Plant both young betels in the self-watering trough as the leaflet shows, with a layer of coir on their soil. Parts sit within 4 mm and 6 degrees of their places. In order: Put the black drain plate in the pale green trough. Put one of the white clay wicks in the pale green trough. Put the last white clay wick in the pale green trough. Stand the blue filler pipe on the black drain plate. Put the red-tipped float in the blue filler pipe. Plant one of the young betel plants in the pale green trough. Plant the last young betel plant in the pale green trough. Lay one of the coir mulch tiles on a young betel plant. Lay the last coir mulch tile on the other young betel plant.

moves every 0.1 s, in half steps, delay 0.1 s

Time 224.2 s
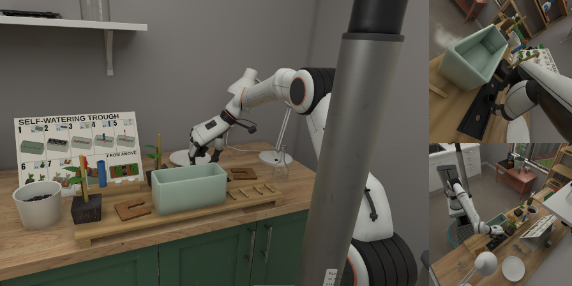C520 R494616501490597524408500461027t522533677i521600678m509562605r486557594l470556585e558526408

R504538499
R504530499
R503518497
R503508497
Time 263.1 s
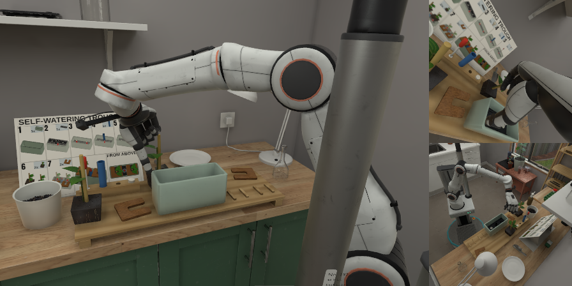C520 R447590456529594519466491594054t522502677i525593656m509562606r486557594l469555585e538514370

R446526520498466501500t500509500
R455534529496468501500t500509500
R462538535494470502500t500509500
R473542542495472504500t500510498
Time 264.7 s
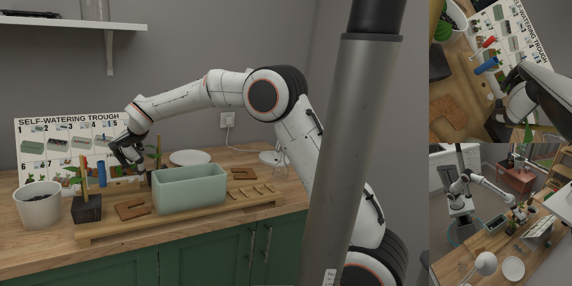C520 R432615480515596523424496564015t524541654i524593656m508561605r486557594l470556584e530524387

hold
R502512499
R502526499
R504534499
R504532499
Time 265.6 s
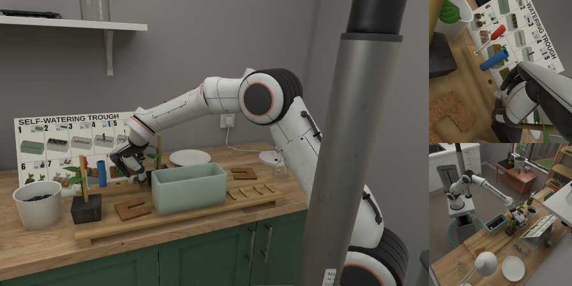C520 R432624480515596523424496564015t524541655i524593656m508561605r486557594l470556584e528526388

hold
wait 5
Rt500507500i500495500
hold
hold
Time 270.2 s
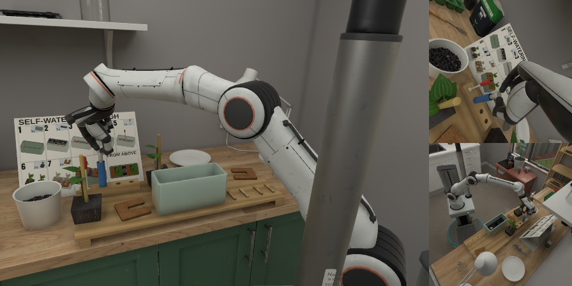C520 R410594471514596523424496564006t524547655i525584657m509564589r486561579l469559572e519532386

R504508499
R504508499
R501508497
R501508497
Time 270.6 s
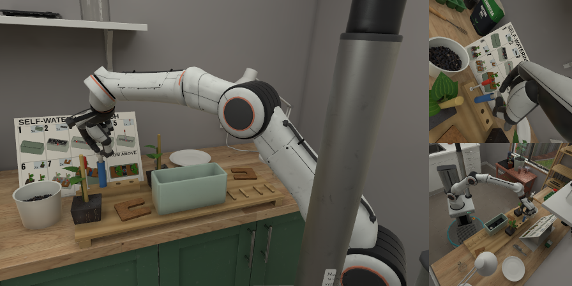C520 R410596471515596523424496564006t524547655i525584657m509564589r486561579l469559572e519532386

R504510499
R504508499
R502508499
R501508497
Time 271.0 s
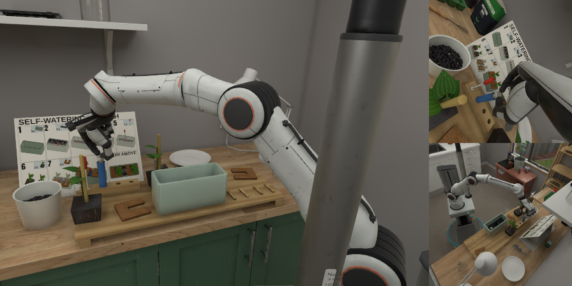C520 R410599471515596523424496564006t524547655i525584657m509564589r486561579l469559572e519532386

R503508497
R504504499
hold
hold
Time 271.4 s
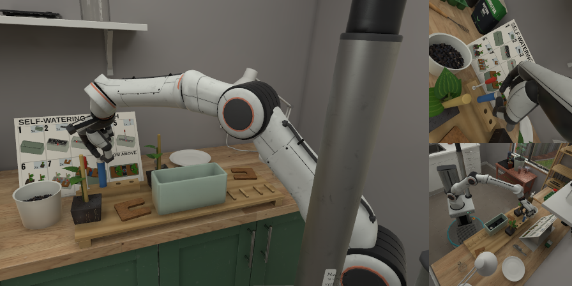C520 R410601471514596523424496564006t524547655i525584657m509564589r486561579l469559572e518532386

hold
Rt501506499i501495500
Rt501495510i498509512m500499502r500500501
Rt499477521i495536522m500498507r500498503l501499502
Rt498450520i494557517m500499508r500498505l501499504
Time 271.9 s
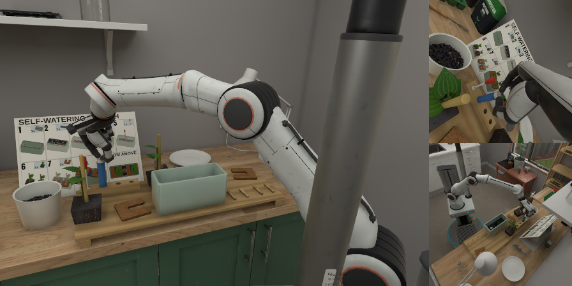C520 R410600471514596523424496564005t525548657i525585661m509564590r486561579l469559572e519532386

Rt498451511i499549505m499500509r500498507l501497509
Rt499464500m499500509l501497509
Rt499484498i502509498m500499507r500496506
Rt499492498m500499504r500497505
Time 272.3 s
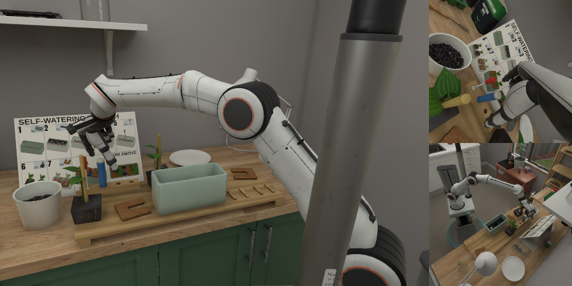C520 R410601471514596523424496564090t523493678i521645677m509563601r486558587l470556581e518532386

Rt499496499r500499504l500500502
Rm500500501
Rr500501502
Rr500501502
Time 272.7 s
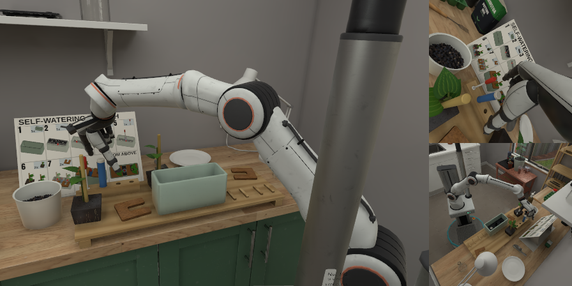C520 R410601471514596523424496564099t522485675i522648676m509562605r486556593l470555584e518532386

hold
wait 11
R503496497498496501500t500504501i500489502
R503494497499494503500t500510501i500483502
R504494499501492502500t500514501i500484501
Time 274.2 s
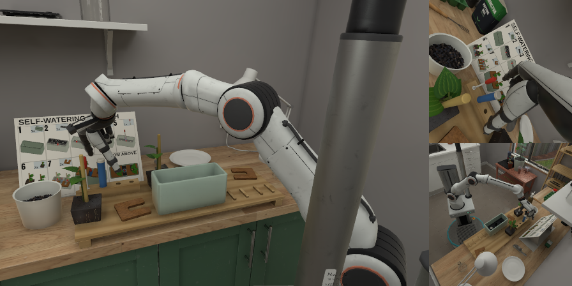C520 R410601471514596522423497564097t522486676i522645677m509562606r486557594l470555584e519532386

R506494500501490502500t500513500i500489500
R508494504500490504500t500512500i500489500
R508492510500490504500t500512500i500488500
R510496516500490504500t500513500i500489500
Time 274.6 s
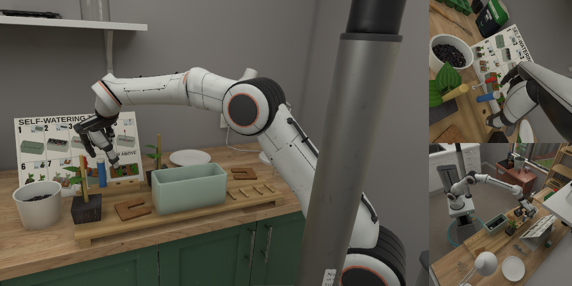C520 R410600471511597524419495558070t522503677i522625678m509562606r486557594l470555584e521530386

R512496521500492504500t500511500i500489500
R515496524499492503500t500511500i500488500
R515496524499492503500t500510500i500488500
R515496524500492504500t500510500i500488500
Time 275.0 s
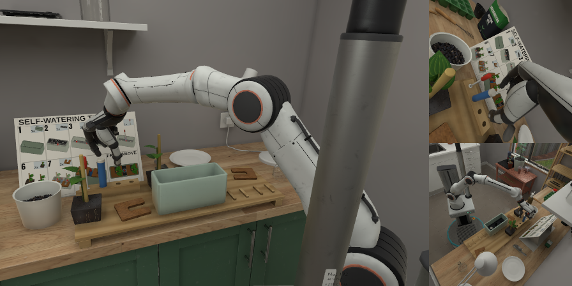C520 R412599476507597524415493552047t522517677i522610678m509562606r486557594l470555584e523530388

R513494525501492504500t500510500i500494500
R512496521501492504500t500510500i500494500
R508498510500490504500t499500500i500498500
R504496499500490504500t500507499i500488498m500500498r500500498l501500499
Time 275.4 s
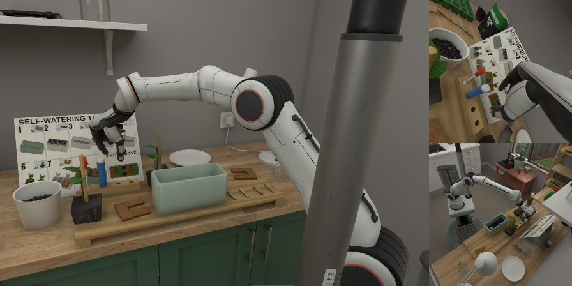C520 R414599481503597525412491546029t522530677i522599678m509562606r486557594l470555584e525530391

R499496485500490504500t500502500i499498500m499500500r499500500l501500500
R495498474500492504500t500504500m500500501
R493498470499494503500t500503500i500500499m500500501
R492498471499496503500t500502500i500502500
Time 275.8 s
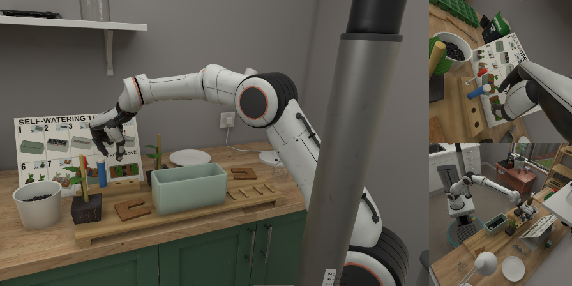C520 R414599479499597525409489540023t521534677i521595678m509562605r486557594l470555584e527528390

R492496473499496503500
R495498476
R494498479498496501500
R495498481
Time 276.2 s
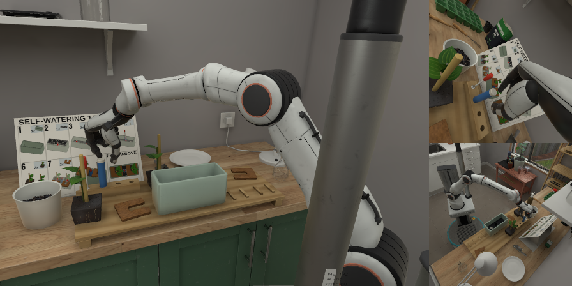C520 R412599474497597524408488537022t522536676i522596678m509562605r485557594l470555584e528526388

R496498482500498500500
R498498484501498502500
R500498487
R499496492
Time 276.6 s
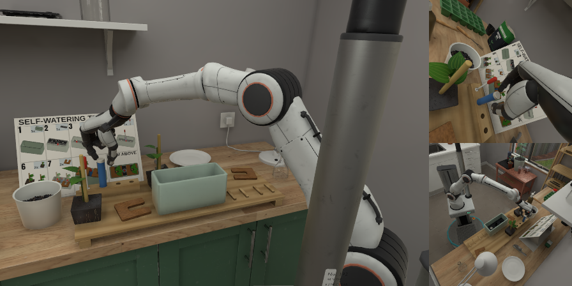C520 R410599470496597524407487535022t522536676i522596678m509562605r485557594l470555584e528526387

R500498494
R500498496500498500500
R502498495
hold
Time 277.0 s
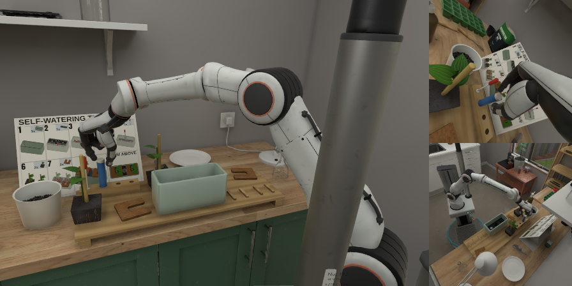C520 R409599469495597524407487535022t522536676i522596678m509562605r485557594l470555584e528525387

hold
hold
R503494497
Rt500502500i500497500
R504494499t500504500i500495500
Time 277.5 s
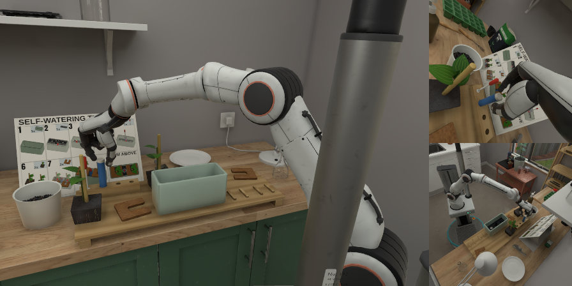C520 R409599469495597524407487534022t522536676i522596678m509562605r485557594l470555584e528525386

Rt500504500i500495500
Rt500504500i500495500
Rt500504500i500494500
Rt499504500i500494500
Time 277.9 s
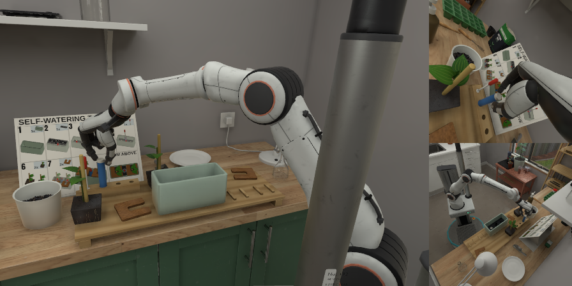C520 R409599469495597524407487534015t522540676i522591678m509561605r485557594l470555584e528525386

Rt499504500i500494500
Rt500504500i501494500
Rt500502500i500496499
Rt501505498i501494497m500500497r500501497l500501498
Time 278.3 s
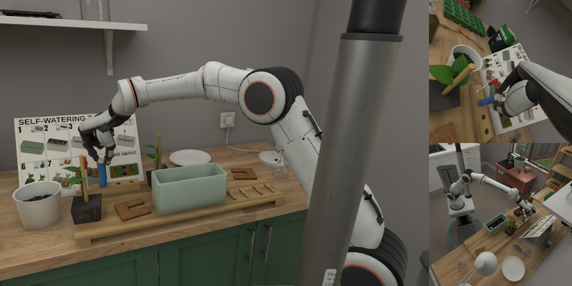C520 R409599469495597524407487534009t521543677i522586679m509561605r485557594l470555584e528525386

Rt501508497i501492496m500499495r501500496l501500496
Rt501509497i501493497m500500495r500500496l501501496
R503494497t501510498i501492498m500500495r500500496l501501496
R503474497m500500495r500500496l501501496
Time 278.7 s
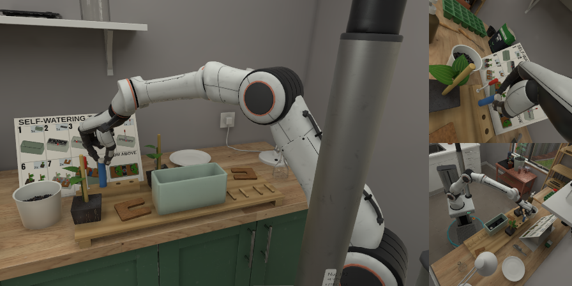C520 R409599469495597524407487534008t521543676i522584677m509561602r486557591l470556582e528525386

R503452497500498500500t501509498m500500496r500501496
R510436498500494500500m500500496r500501496l500501497
R522434496499490498500m500500496r500501496l500501497
R548450493497476499500
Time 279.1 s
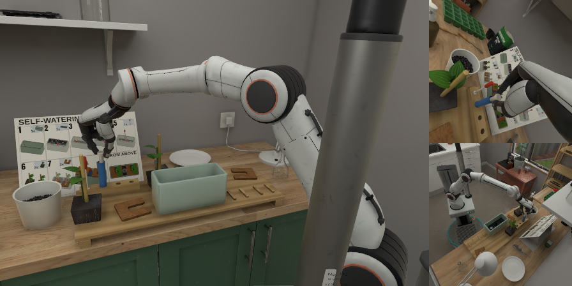C520 R410590468495597524406487532008t522544676i522584678m509562596r486557585l470557577e530524386

R572474488496464500500m500500496r499501497l500501497
R585490488496456500500
R587496487494454500500m500501497r499502498
R587504487494452500500
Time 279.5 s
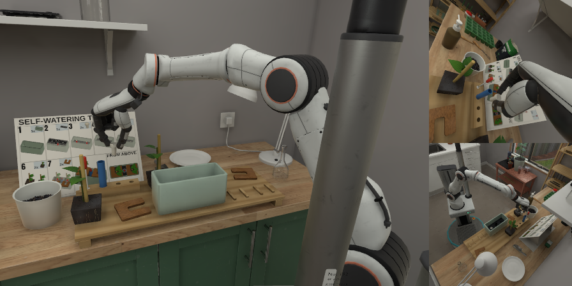C520 R421583467491597522402488513008t522544676i522585678m509562592r486558582l469559574e539518385

R589510486494450500500
R597514486492448501500m500501499r500502499
R601514486492444501500
R603516485491442499500
